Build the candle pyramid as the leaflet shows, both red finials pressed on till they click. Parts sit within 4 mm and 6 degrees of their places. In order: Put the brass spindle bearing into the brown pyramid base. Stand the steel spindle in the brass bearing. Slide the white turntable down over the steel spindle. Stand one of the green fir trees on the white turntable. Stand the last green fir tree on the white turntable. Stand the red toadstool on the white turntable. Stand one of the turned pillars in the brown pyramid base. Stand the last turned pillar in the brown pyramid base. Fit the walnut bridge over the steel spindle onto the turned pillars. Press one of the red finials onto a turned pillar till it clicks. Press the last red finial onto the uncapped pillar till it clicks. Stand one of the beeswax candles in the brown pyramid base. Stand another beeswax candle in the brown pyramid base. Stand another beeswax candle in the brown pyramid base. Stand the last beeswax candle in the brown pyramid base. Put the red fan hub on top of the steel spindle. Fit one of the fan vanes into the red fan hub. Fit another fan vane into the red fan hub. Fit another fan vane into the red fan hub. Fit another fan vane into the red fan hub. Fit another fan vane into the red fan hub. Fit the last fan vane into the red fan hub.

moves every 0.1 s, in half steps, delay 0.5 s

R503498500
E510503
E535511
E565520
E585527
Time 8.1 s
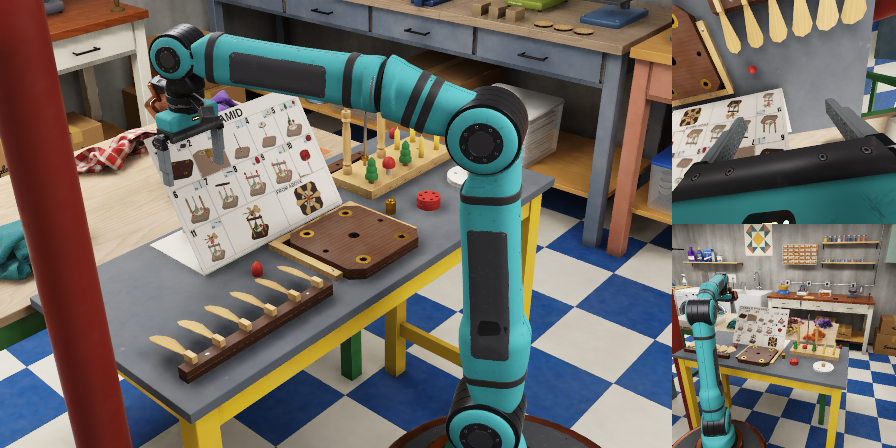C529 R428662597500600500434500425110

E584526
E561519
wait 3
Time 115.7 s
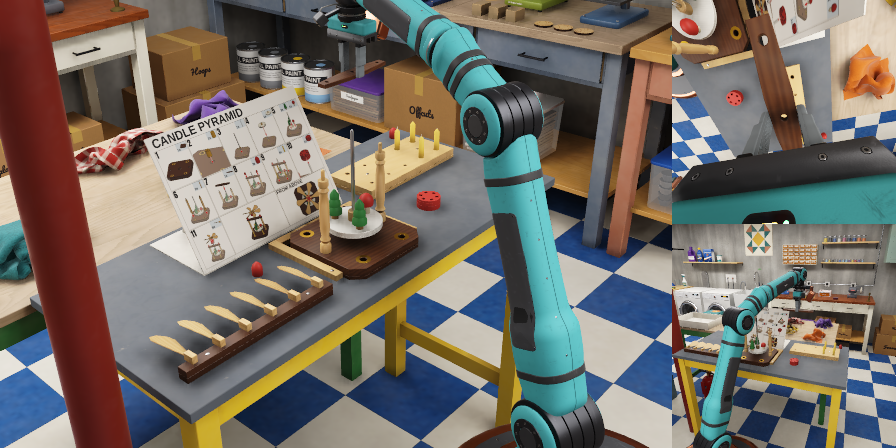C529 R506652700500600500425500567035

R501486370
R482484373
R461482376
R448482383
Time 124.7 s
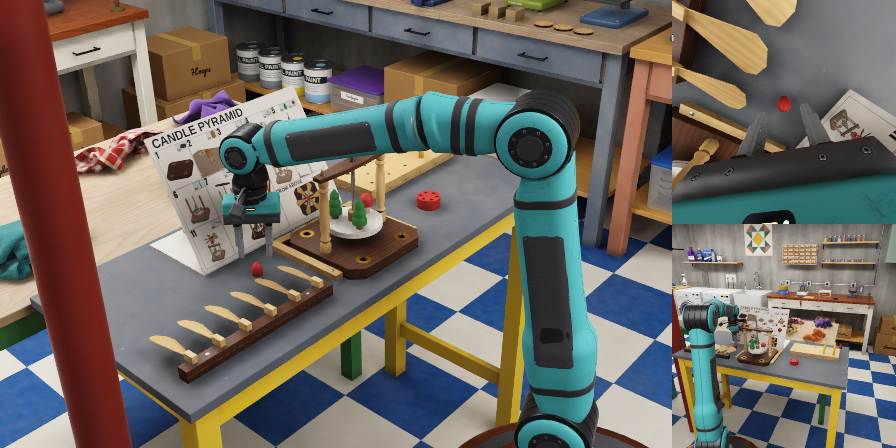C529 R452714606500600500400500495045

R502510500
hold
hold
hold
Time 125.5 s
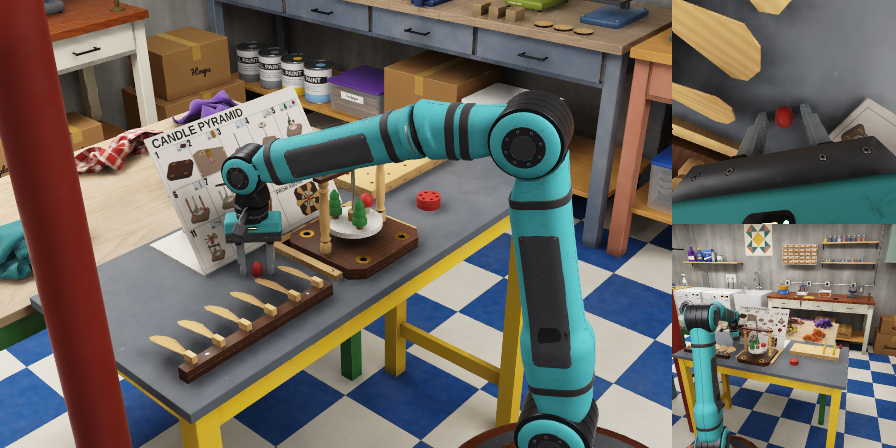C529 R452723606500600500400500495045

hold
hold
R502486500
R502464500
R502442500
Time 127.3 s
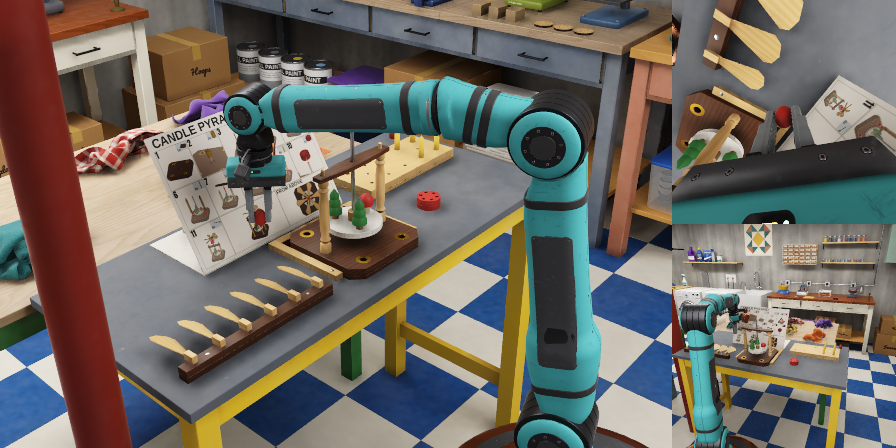C529 R460685609500600500400500495021

R581418526
R573432523
R555460517
R532494510
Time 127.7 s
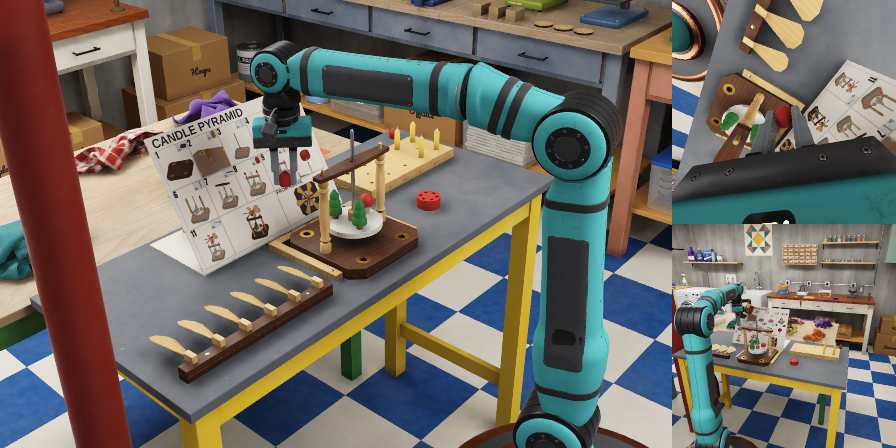C529 R475668614499600500400499495021

R514520505
R504532500
R502528498
R502520498
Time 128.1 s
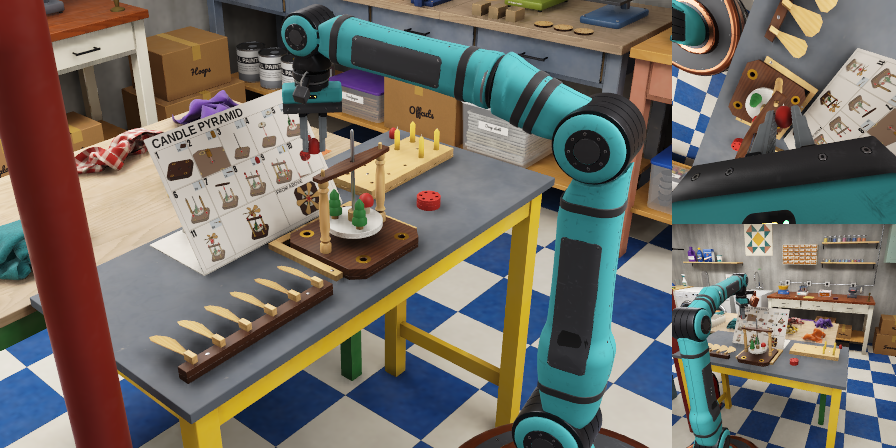C529 R486658617499600500400499495021

R502510498
hold
hold
R502498500
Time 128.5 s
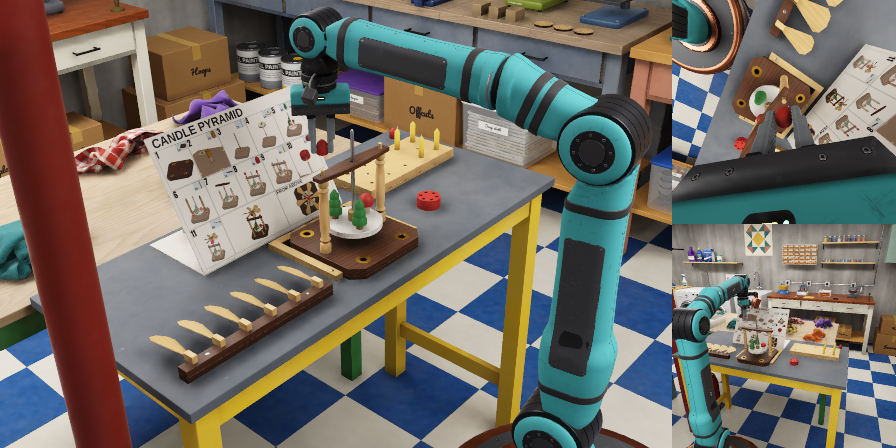C529 R488662618500600500400500495021

hold
hold
hold
R500514496500502500500
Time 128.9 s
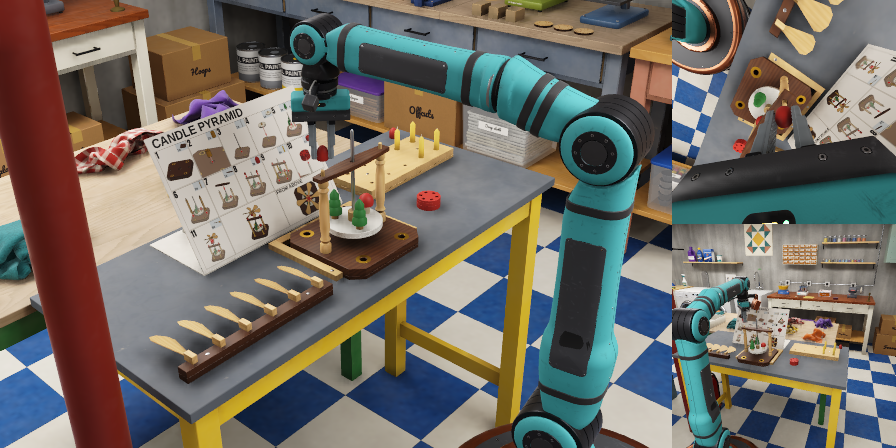C529 R488664618500600500400500495021

R500530496
R500532496
R502524498
R502516498
R502516500
R502516500
R502518500
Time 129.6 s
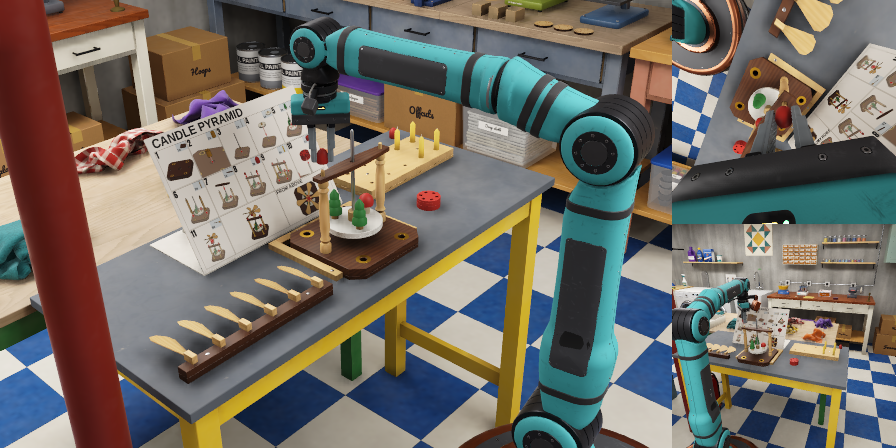C529 R488668618500600500400500496021

R502516498
R500518498
R500520500
R500516500
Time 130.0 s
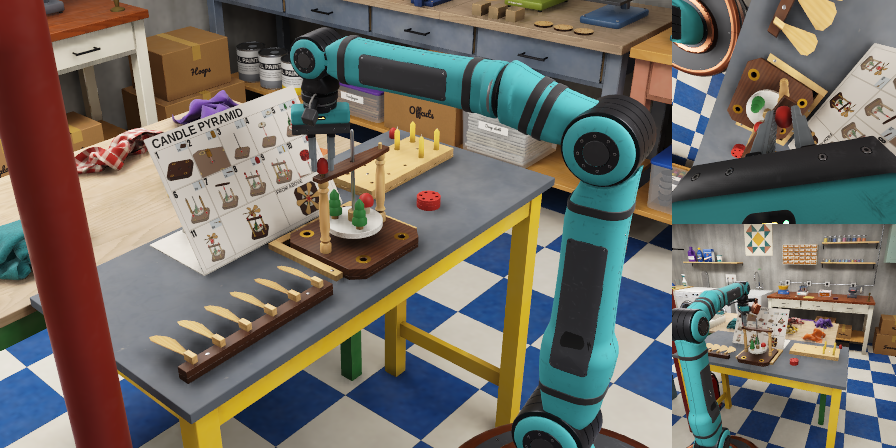C529 R488671618500600500400500496021

R502510500
R502502498
R502496498
R502492498
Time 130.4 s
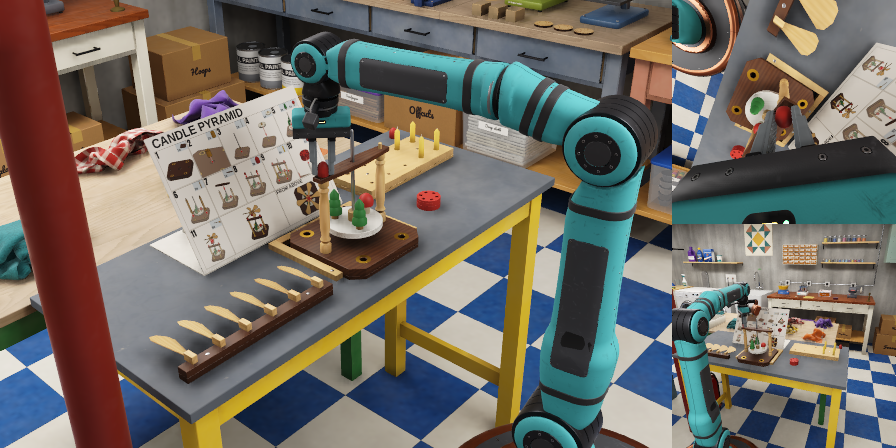C529 R488673618500600500400500496022

R502490498
hold
hold
hold
R502502500
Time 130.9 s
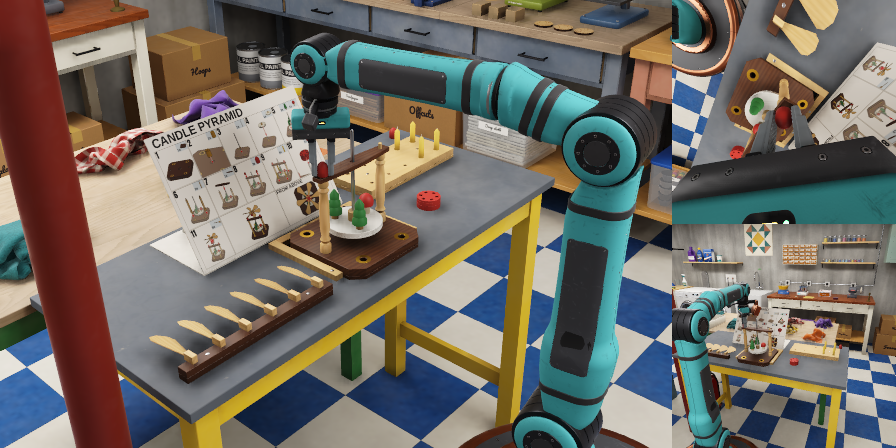C529 R488673618500600500400500496021

R502506500
hold
R502500498500500500514
hold
hold
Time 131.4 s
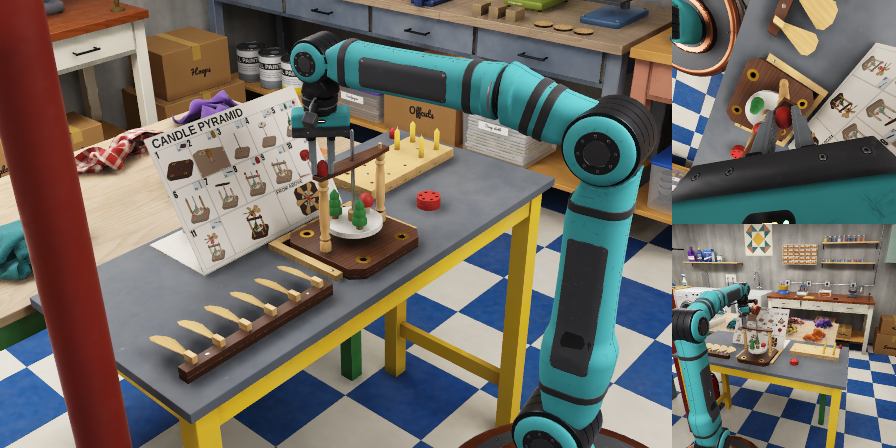C529 R488672618500600500400500496021

hold
R502494500
R502476500
R502452500
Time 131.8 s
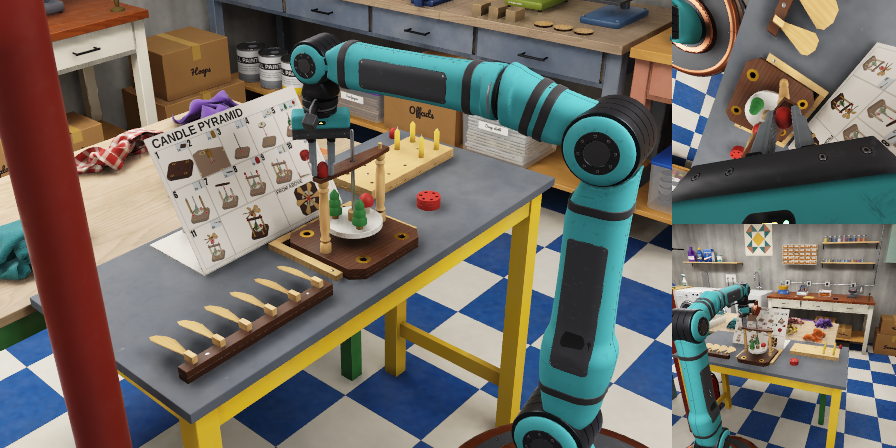C529 R488673618500600500400500496035

R502426498500498500500
R502414498500494500500
R502424498
R502438500500494500500
R502442504500494500500
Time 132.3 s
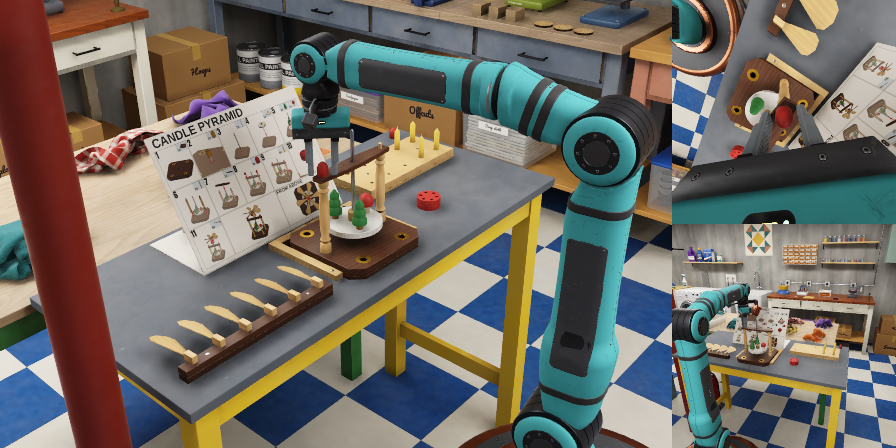C529 R488671618500600500400500496035

R505436512500490500500
R511438537500488500500
R520452562500484500500
R526484590500484500500
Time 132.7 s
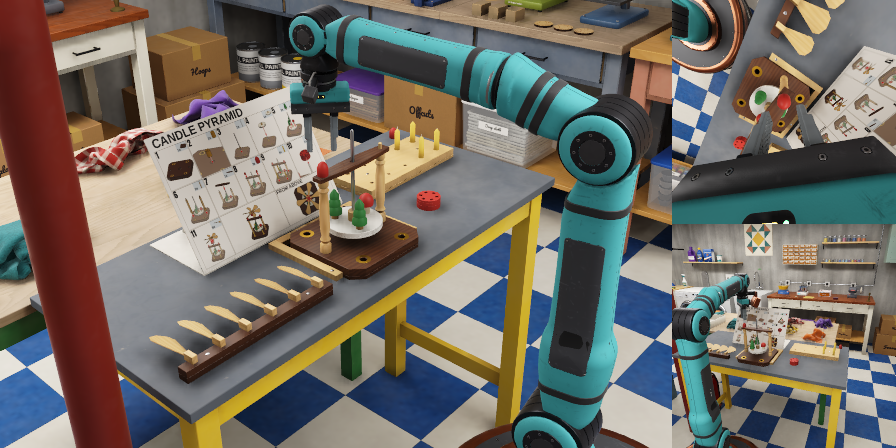C529 R488657618500600500400500493035

R531512606500484500500
R533534613500486500500
R532542616500486500503
R532544614502486500500
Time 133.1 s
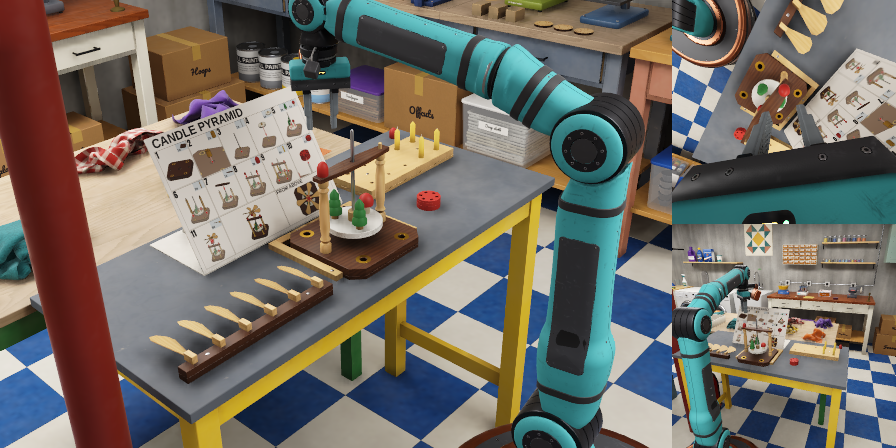C529 R489646622500600500401500487035

R534546613502486500500
R534546613502488499500
R533546614502488499500
R531546615503486499500
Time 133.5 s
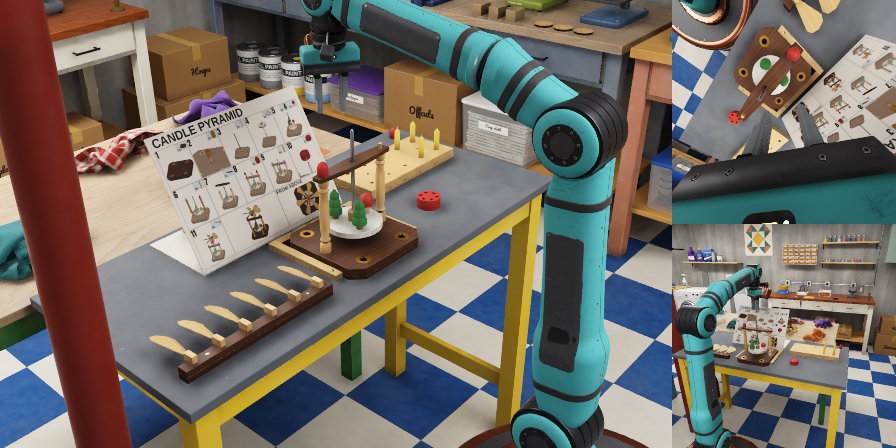C529 R494649641500600499403499477035

R532546612502486501500
R532546612502486501500
R531546613500486500500
R531544613501486498500
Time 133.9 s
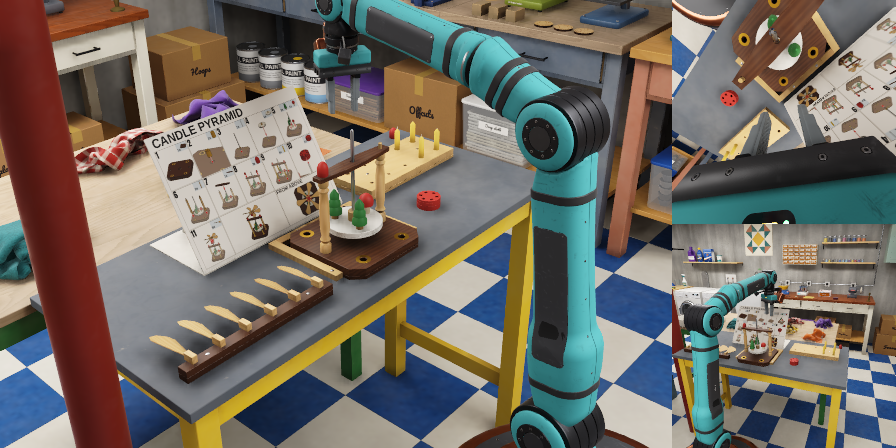C529 R500658665500600499405500468038

R530544614503488499503
R531544612503488499500
R530544611502486501500
R531546610500486500500
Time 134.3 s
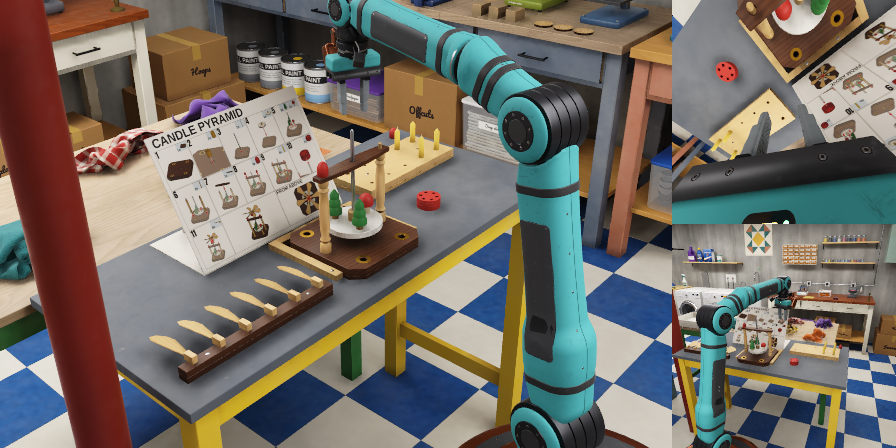C529 R506667686499600499409499459038

R531546610500486500500
R531544610503488499500
R530544612503486499500
R532542610503486499500
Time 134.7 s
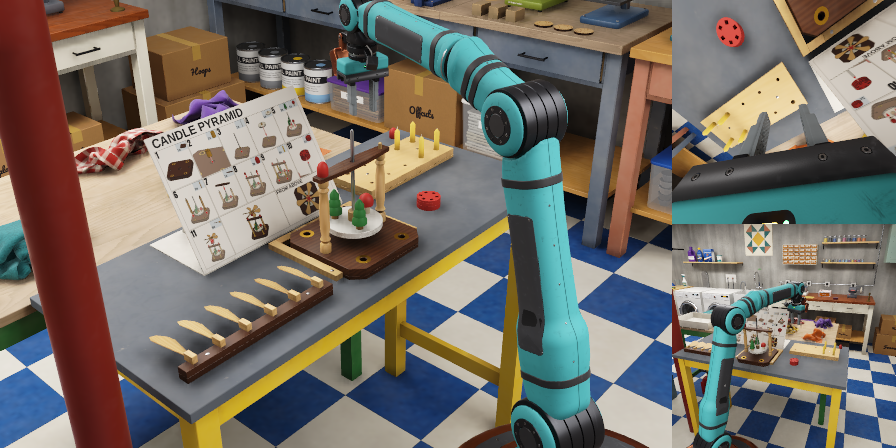C529 R511675705500600499412500453041

R531544612500486500503
R530544610500488500500
R530544611500488500500
R530544612503486500500
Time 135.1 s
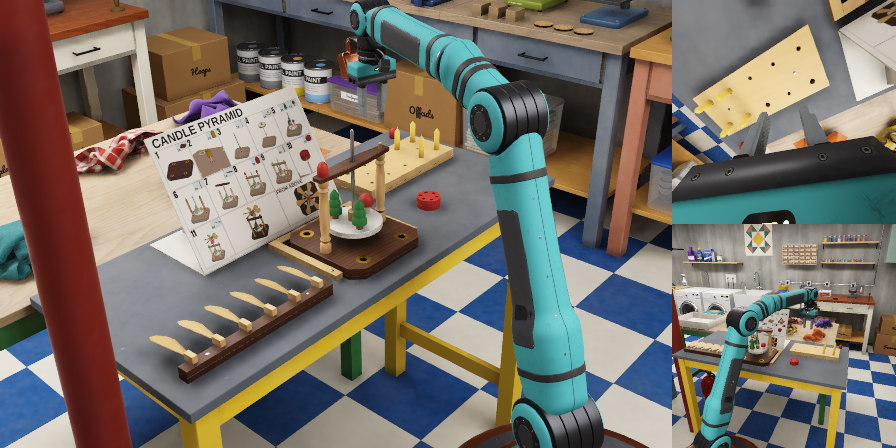C529 R516683726500600499416499446041

R531544612503486500500
R530546611501486498500
R528546607500488500500
R525548594500488500500
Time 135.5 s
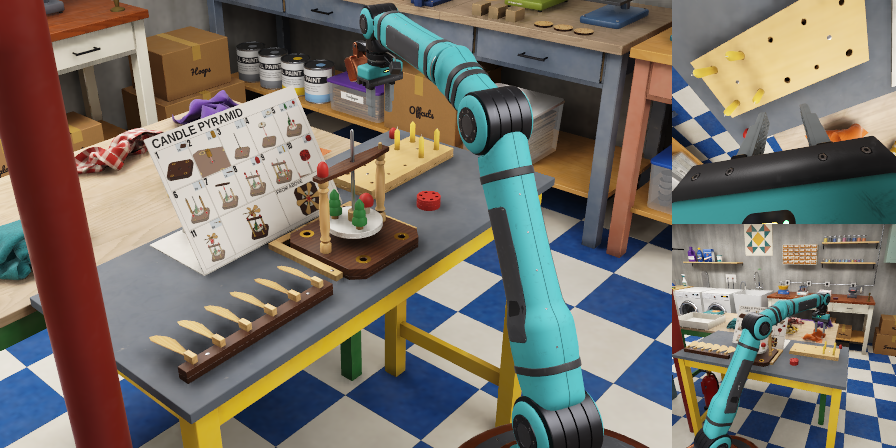C529 R522692747500600499421499438044

R522544576501490501500
R514536548501492499500
R508528528501494499500
R504520513
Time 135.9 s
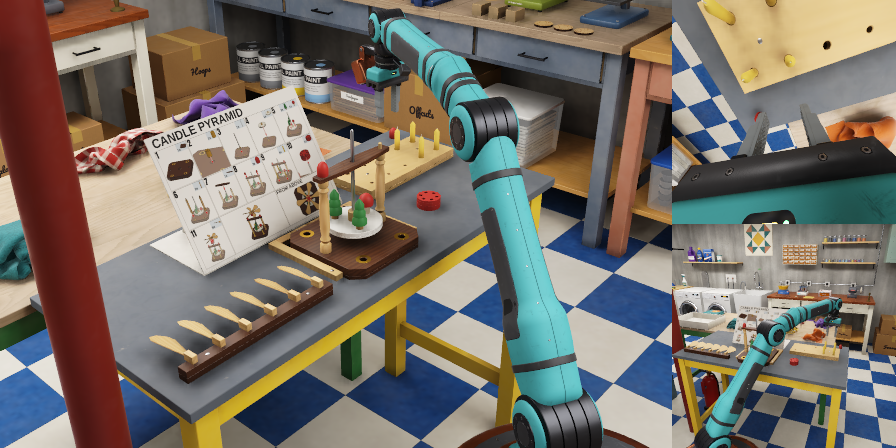C529 R527701768500600500427500432044

R503512506501498501500
R503506500
hold
R500496497
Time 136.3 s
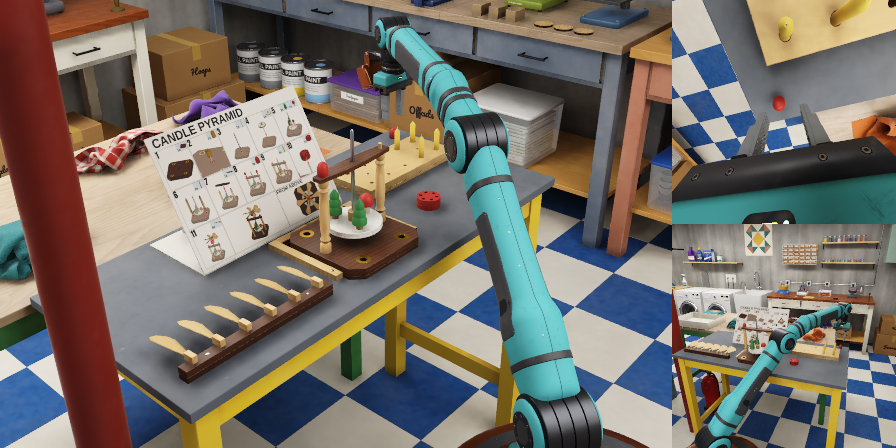C529 R531709781500600499431500427044

hold
hold
hold
hold
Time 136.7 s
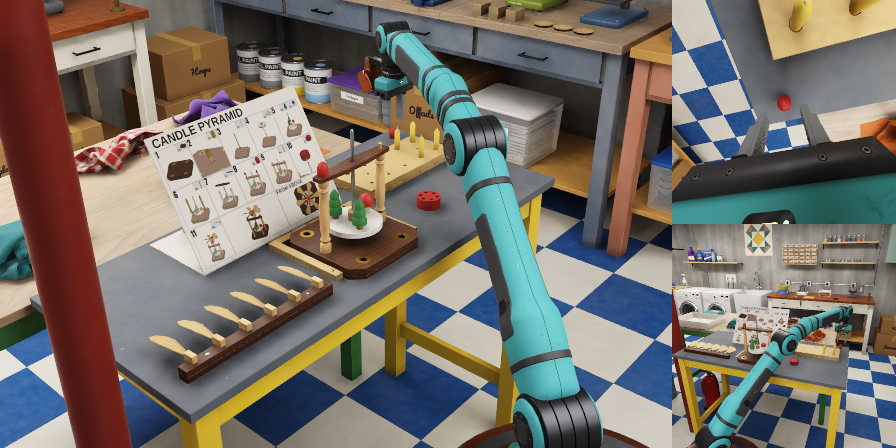C529 R532712783499600500432500426044

R499496496
R497496494
hold
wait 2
R501514499
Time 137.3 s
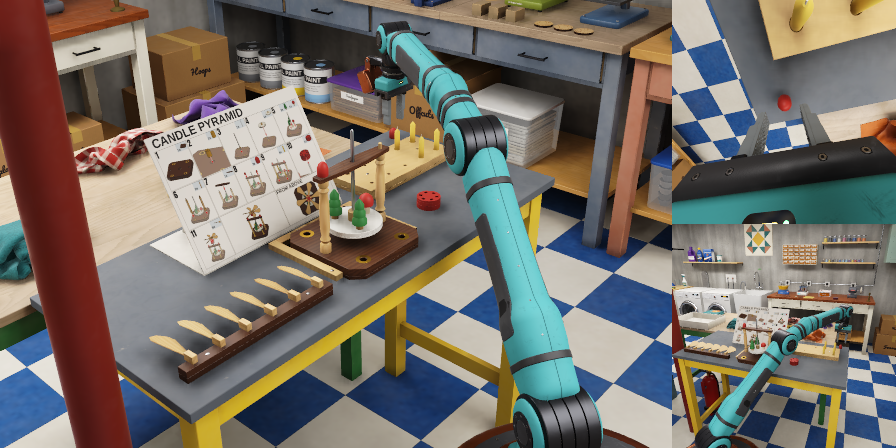C529 R531712783499600500432500426044

R501530499
R501540499
R500538497
R502530496
R500522497
